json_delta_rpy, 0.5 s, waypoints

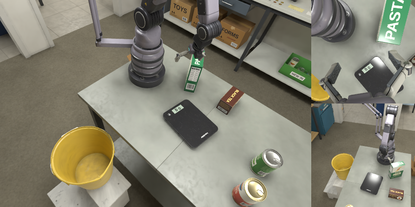R 149 167 1090, -36 -11 -93, -17 98 -5, 92. Camera 768 -26 1609, -60 7 -80, 4 100 6

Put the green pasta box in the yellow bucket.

{"arm": {"position": {"x": -54.3, "y": 62.8, "z": -17.6}, "rotation": {"roll": 1.8, "pitch": 6.0, "yaw": -18.3}}}
